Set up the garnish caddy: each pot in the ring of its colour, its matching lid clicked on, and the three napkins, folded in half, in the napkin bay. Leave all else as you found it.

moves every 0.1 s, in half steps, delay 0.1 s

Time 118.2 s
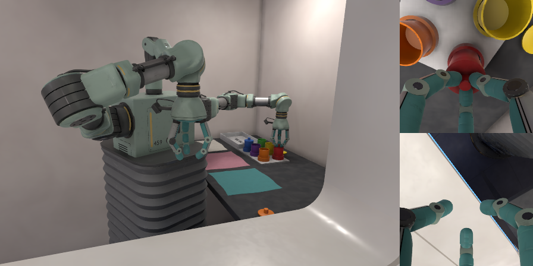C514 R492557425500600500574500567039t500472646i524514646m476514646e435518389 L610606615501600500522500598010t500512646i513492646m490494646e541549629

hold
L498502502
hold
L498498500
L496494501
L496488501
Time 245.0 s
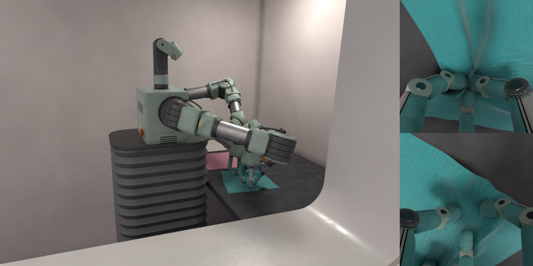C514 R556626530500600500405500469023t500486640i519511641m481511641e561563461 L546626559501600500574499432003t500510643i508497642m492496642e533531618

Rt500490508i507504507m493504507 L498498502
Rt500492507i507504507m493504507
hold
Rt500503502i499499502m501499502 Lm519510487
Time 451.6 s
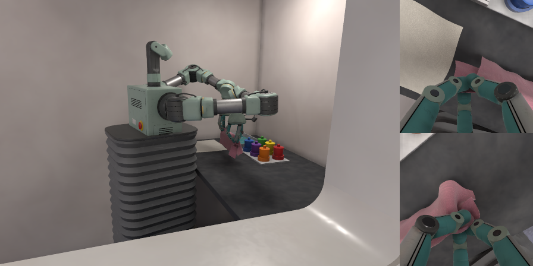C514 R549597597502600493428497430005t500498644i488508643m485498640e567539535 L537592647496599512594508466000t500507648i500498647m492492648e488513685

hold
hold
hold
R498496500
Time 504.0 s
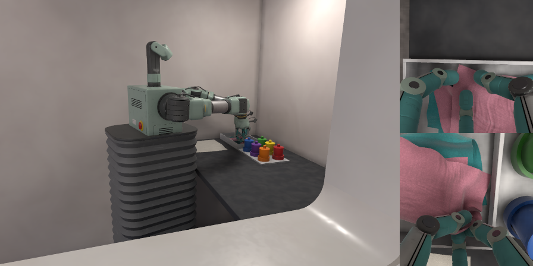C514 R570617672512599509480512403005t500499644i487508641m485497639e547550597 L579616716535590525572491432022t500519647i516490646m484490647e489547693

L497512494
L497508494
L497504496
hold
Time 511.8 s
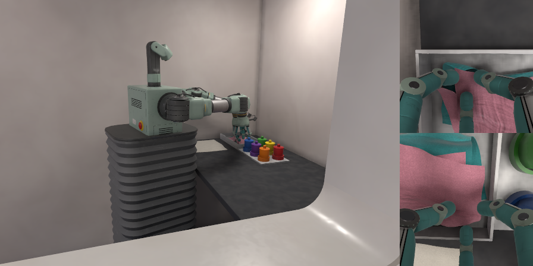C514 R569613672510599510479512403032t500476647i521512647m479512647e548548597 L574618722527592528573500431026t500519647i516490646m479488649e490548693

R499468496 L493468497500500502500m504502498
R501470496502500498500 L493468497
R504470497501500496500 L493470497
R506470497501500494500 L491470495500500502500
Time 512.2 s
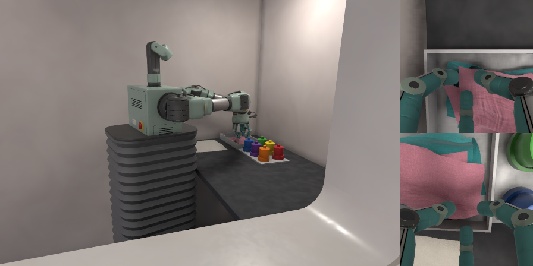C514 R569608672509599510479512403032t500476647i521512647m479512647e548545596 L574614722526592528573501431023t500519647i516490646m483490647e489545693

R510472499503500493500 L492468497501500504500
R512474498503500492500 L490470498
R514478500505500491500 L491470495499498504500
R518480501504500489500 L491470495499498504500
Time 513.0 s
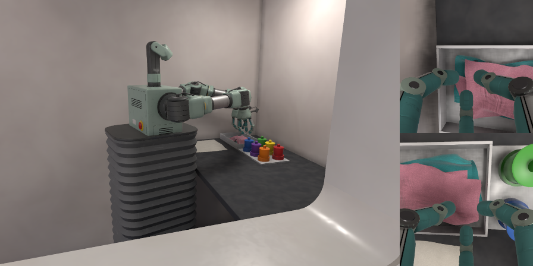C514 R574601673519597514480518404032t500476647i521512647m479512647e549541595 L572605722522593528573503432023t500519647i516490646m483490647e489539693

R517488504502500490500 L492474497
R514490502503500492500 L491478495501500504500
R512492500503500493500 L493484495
R508494499 L495486497
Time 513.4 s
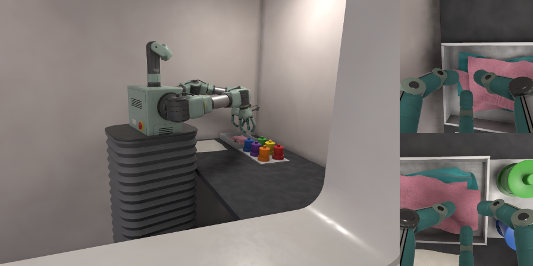C514 R578600674525596515481520404032t500476647i521512647m479512647e548540595 L571601722521594528573504432023t500519647i516490646m483490647e489536693

L495492497
hold
hold
hold
R500500498500498498500t500505500i496498500m505497500 L497498496
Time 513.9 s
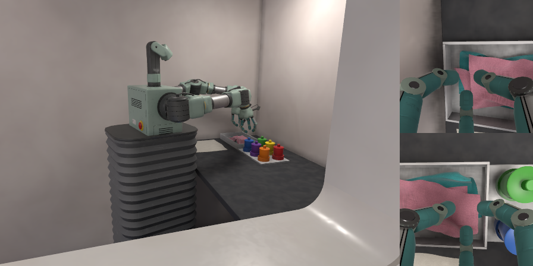C514 R579599674527595516481522404032t500476647i521512647m479512647e548540595 L570600722520594528573505432023t500519647i516490646m483490647e489535692

R502502500499498496500 L499502496500500498500
R504508501499494494500t500505500i496498500 L501506496
R507512505499492492500t500503499i497498499m504498499 L503512495501500496500
R511516506499490490500t500507497i491495496m509495496 L506516497501500494500
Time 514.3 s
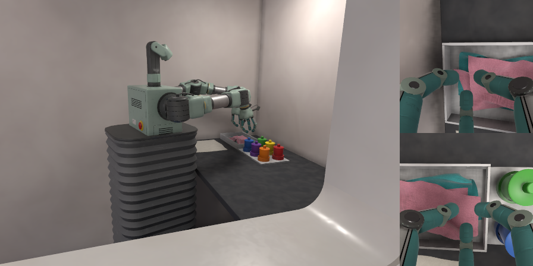C514 R580600675529594516484521404022t500481647i517510647m484509647e548540596 L571601722520594528573505432023t500519647i516490646m483490647e489536692

R513520508498488488500t500501500i499499500m501500500 L508520497503500493500
R514522510498486486500m498501501 L508520497503500493500
R512522512498486484500i503502502 L510520497503500493500
R514522512498486484500 L510520497501500494500
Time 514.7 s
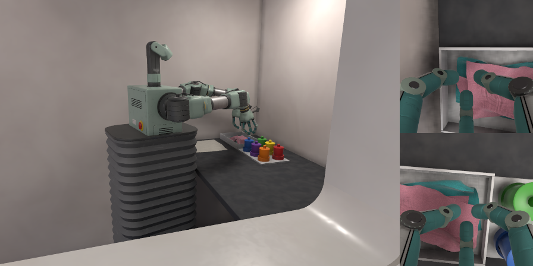C514 R582604677534593517492521403017t500483646i515508646m486508646e547543598 L573604722524593529573503432023t500519647i516490646m483490647e489538693

R514522512498486486500 L510522497501500492500
R514522512496486486500 L508522497503502492500
R514522512496486486500 L508522497
R514522510496486486500 L508522497503500493500
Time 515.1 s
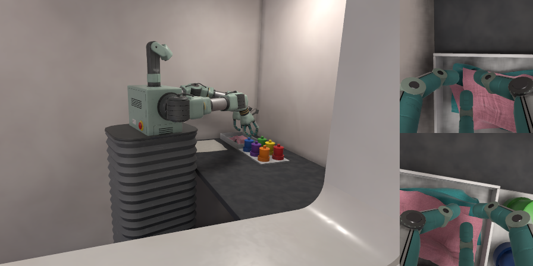C514 R585608680540590518501519402019t500483647i515509646m484509647e545546600 L575608723528591530573500432023t500519647i516490646m483490647e489541693

R513524508498488486500 L508524497501500494500
R511528504499490490500 L505524495
R507528503499494492500 L503524495501500496500
R504526499 L501524494502500498500
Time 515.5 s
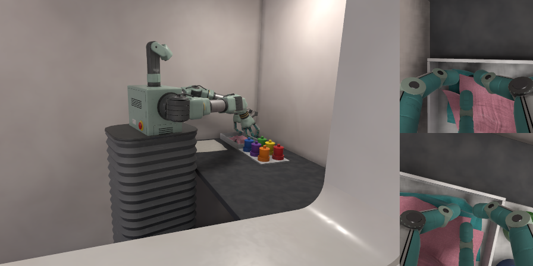C514 R588613682544588519509517402019t500483647i515509646m484509647e542549603 L577613723530590530573499431023t500519647i516490646m483490647e490545692

R500524498 L499522494
R499516496 L497516496
R497512494 L497510496
hold
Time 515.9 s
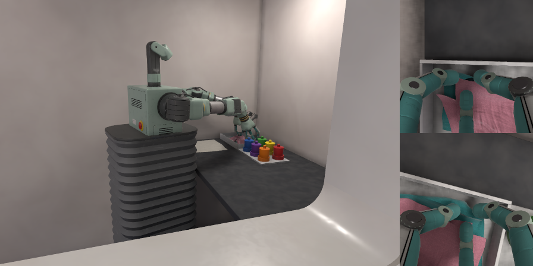C514 R588617683545587519510516402019t500483647i515509646m484509647e540553604 L577617723531590531573499431023t500519647i516490646m483490647e490548692

hold
R497498494
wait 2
R497498494 L495498497
R499502494500500502500 L495502497
R499506494501500504500 L497506496
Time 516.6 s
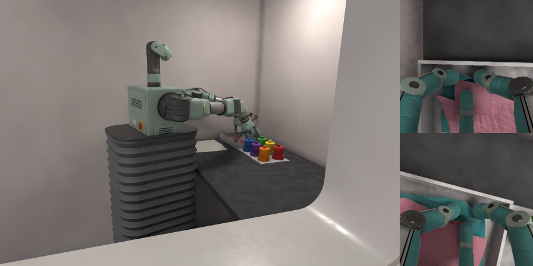C514 R588618683545587519510516402019t500483647i515509646m484509647e540554604 L577618723531590531573499431023t500519647i516490646m483490647e491548691

R499508494 L497510496
R499508494501498504500 L497510496
R499508494501498504500 L497510494
R499508494 L497508494
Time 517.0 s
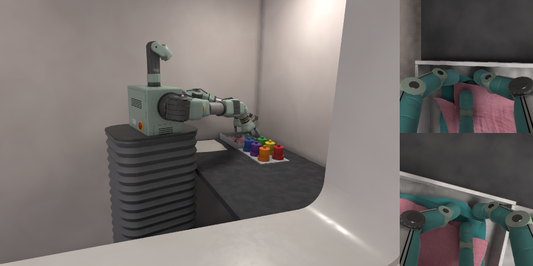C514 R589619683544588519510517402019t500483647i515509646m484509647e539555605 L578620723531590531573499431023t500519647i516490646m483490647e491550691

R499508494501500504500 L497510494
R499508494 L497508496
L497506496
R497502492
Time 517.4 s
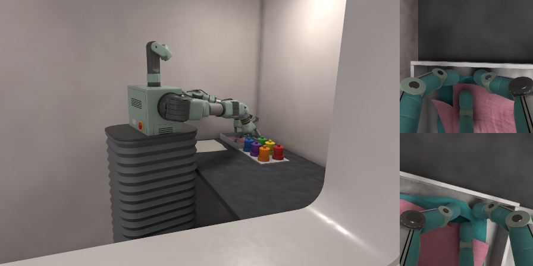C514 R589621683542589520510517402019t500483647i515509646m485509646e538556606 L578621723531590531573499431022t500519647i516490646m484491646e492551690

R497498492
L497500496
R499498494m497501501
Lm496499502
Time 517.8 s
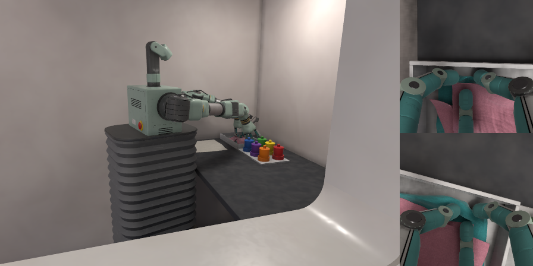C514 R589621683541589520510517402018t500483647i515509646m486508646e538556606 L578622723531590531573499431021t500519647i516490646m486491645e492552689

Rm496502501
Rm496502502 Lm495499503
hold
R497500494m496502502 Lm494499503
hold
Rm496503502
R499500492 L496502499m494499503
R499500490500498500500m495503502 L494502499502502500500m493499503
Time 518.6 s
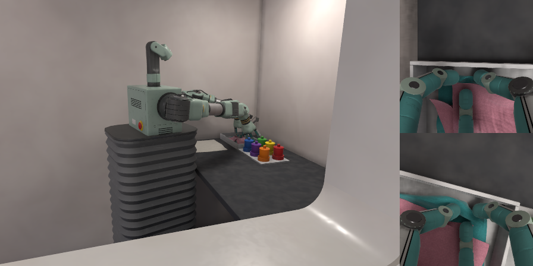C514 R589621683541589520510517402018t500482647i515509646m486508646e538556606 L578621723531590531573499431021t500519647i516490646m485491646e492552690

R500500488 L492502499
R500500486 L492500499
R500500486498500500500m495504503 L492500499m492497503
R500500484m495505503 L492502501
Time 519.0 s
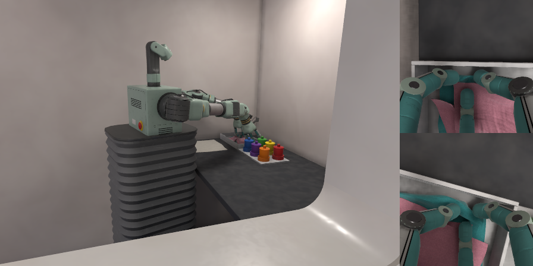C514 R589621682541589520511517402018t500482647i515509646m485507646e539556605 L577621723531590531572499431021t500519647i516490646m485493646e491551691

R500500484498500498500 L490502501m492495503
R502500484498498498500m494506503 L488502502
R502500486m494507503 L488502502m492493503
R500502486 L490502501502500502500
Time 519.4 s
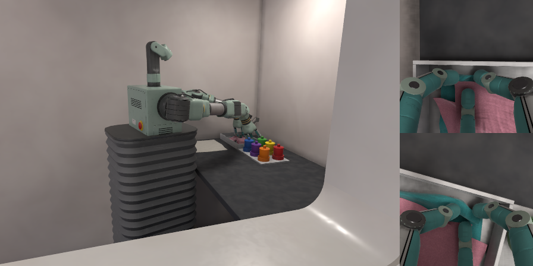C514 R589621681542589519511516402018t500482647i515509646m485507646e541556603 L577621724532590531572499431021t500519647i516490646m484494646e490551691

R500502486498500500500m495507503 L490502503m492492503
R500502486m494507503 L490502503
R500502486498500498500m494508503 L490502503m492492503
R500502486498498498500 L488504504
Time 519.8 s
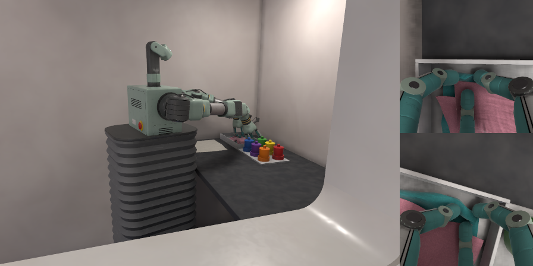C514 R590621679541589519512515402019t500482647i515509646m485508646e542555602 L576621724531589532572500431022t500519647i516490646m483492646e490551692

R500502484 Lm493493503
R500502486 L488504502m493493503
R500502488498500500500
Rm493507503 Lm493493503
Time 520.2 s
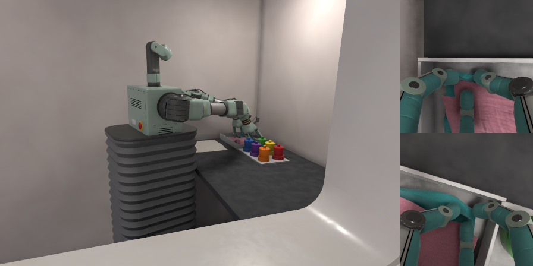C514 R590621678542589519513514402019t500482647i515509646m485509646e544555601 L576621725531589532572500431022t500519647i516490646m484491646e489551693

Lm492493503
hold
Rm493508503 L494502499
hold
hold
Rm492507503
Rm492507504
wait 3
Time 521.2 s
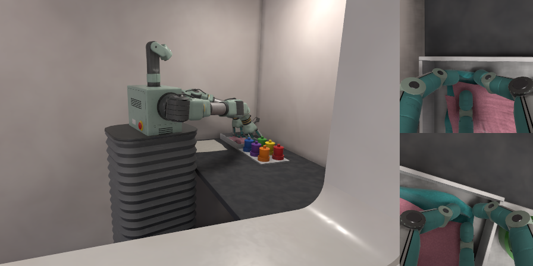C514 R590621678542589518513514402019t500482647i515509646m485509647e544555601 L575621725531589532572500431023t500519647i516490646m483490647e489550693

Lm493495504
hold
Rm492506503
hold
R499502494 L494502499m493495503
R499498494m492506503 L496498499
R499490494 L496492499
R499482494m492506503 L496484499m493496502
R497474494 L493476497
R495466493m495503502 L493466497500500502500m496498501
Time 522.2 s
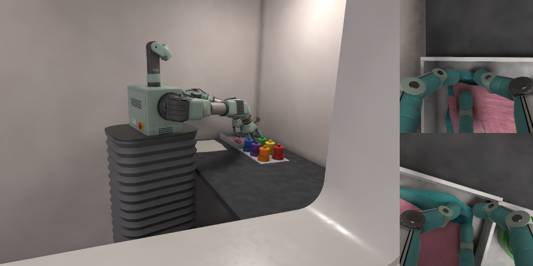C514 R590620678542589518513514402022t500482647i515509646m481512648e544554601 L575620725531590532572500431024t500519647i516490646m481488648e489550693

R493460493500502502500m501499499 L493458495m501501499
R489458492503506504500m506495498 L491456491501498504500m505504498
R485458492503508508500m507495497 L488458490499498504500m506504498
R480460491503512510500 L484460488497498507500
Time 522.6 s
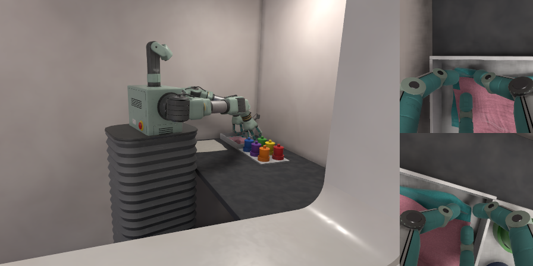C514 R590615677541589517512514402024t500482647i515509646m479513649e545550599 L575615725530590532572501431026t500519647i516490646m479488648e488546694

R478462489504514512500 L482462488497498508500
R476464489506514511500 L482462487497498508500m501501499
R476464487506514511500 L482464487495498509500
R476464487504514512500 L484464486495500509500
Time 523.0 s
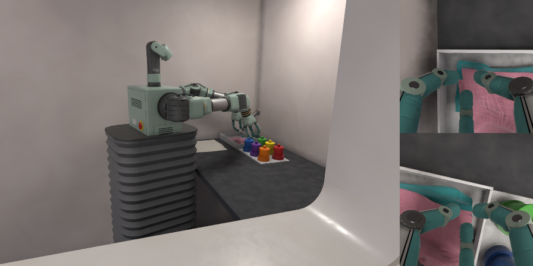C514 R586609676537591517504517401020t500482647i515509646m484510647e547546598 L572609724526591531573503432022t500519647i516490646m483490647e488541694

R476464489504516514500 L484464486496498511500
R474464490504516514500 L484464486498498510500
R476466489504514512500 L484464486497498508500
R480468491503512510500 L484468488497498507500
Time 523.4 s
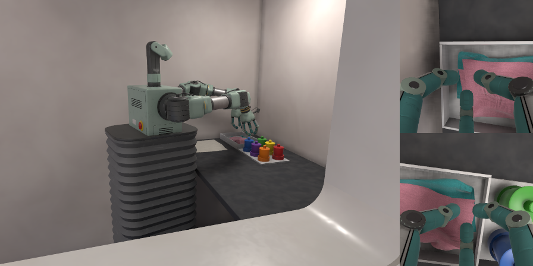C514 R582604675532593516494519402020t500482647i515509646m484510647e548542597 L570604722520593529573505432022t500519647i516490646m484491646e488537693

R482474490501510508500 L486472490497500507500
R487480492501508508500 L487478492
R489484494501506506500 L491486493499500504500
L493492495
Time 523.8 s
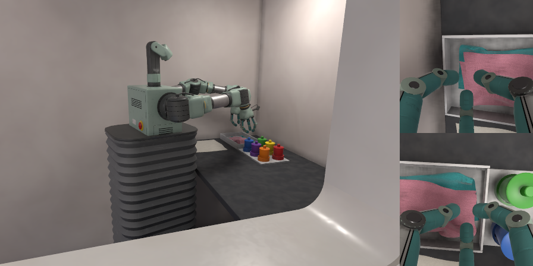C514 R580599674528595515487520403020t500482647i515509646m484510647e548539596 L568599721517595528573507432022t500519647i516490646m484491646e488534693

hold
hold
R491498493500502500500t500496500i503502500m498501500
R482496490500504500500t500488500i510506500m490505500
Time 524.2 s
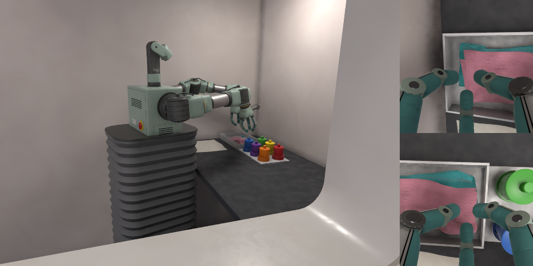C514 R579599674527595515485520403020t500482647i515509646m484510647e548538596 L568599721516595527573507432022t500519647i516490646m484491646e488533693

R474496486498506502500t500480500i517510500m483509500
R465496481499508504500t500475500i522513500m478513500
R452496479497510507500t500473500i524514500m476514500
R444494476497514508500t500478500i520512500m480512500
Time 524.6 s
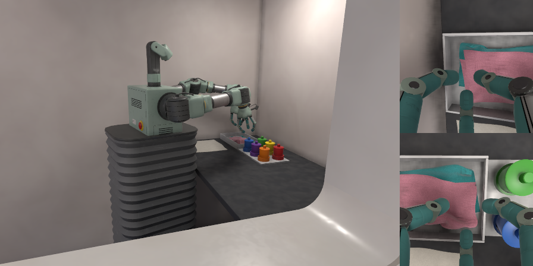C514 R576598673527595514482519404054t500463647i530517647m470517647e549538594 L568599721516595527573507432022t500519647i516490646m484491646e488533693

R439494473497514508500
R437494471497516508500i507504500
R437494471495516509500
R437494473495516509500
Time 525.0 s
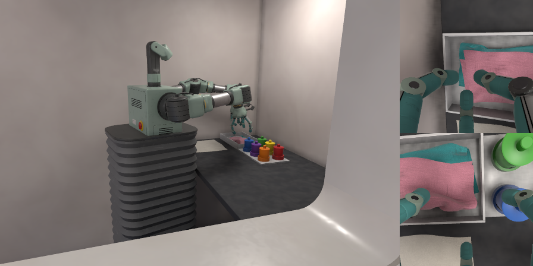C514 R566598669523597511474517405098t500442647i549529647m451529647e550536592 L568599721516595527573507432022t500519647i516490646m484491646e488533693

R437494473495514509500
R437494473495514509500
R437496473495516509500
R437498473495516509500
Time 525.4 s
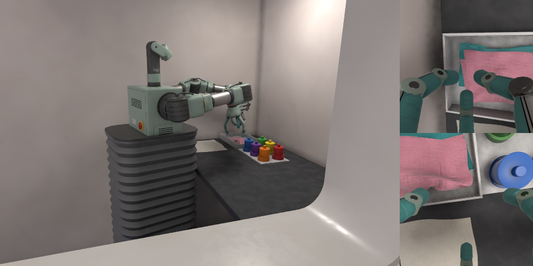C514 R556597665519598506465513407100t500442647i550529647m450529647e551534591 L568599721516595527573507432022t500519647i516490646m484491646e488534693

R437502473495516507500e500510500
R437506473495516507500e500518502
R439512473495516507500e499520506
R439516473495516507500
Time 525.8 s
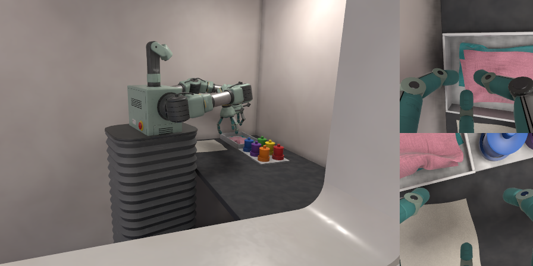C514 R545598661516599502456509411100t500442647i550529647m450529647e551534591 L568599721516595527573507432022t500519647i516490646m484491646e488534693

R442522474495518507500
R444524474495518507500
R444528476495518507500
R446530476495516507500
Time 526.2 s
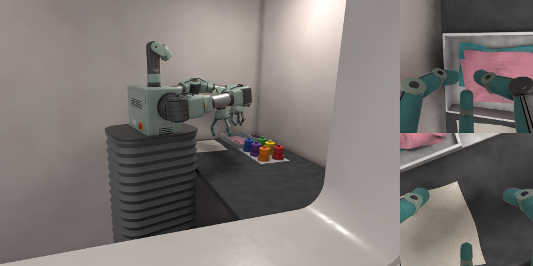C514 R536602657512599498447505415100t500442647i550529647m450529647e551537592 L568599721516595527573507432022t500519647i516490646m484491646e488534693

R444530476495516507500
R446528474497516507500
R444530474497518507500
R446530476495518505500
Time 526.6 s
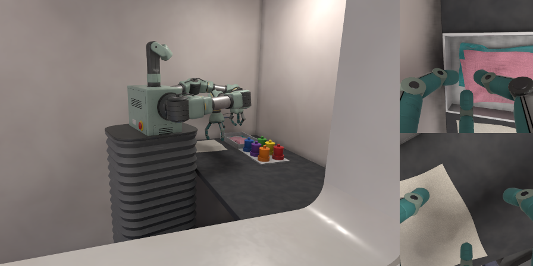C514 R527607654508600494439500421100t500442647i550529647m450529647e551542593 L568599721516595527573507432022t500519647i516490646m484491646e488534693

R450528479495516505500
R459522482495512505500
R467516483496510503500
R476512485498508502500
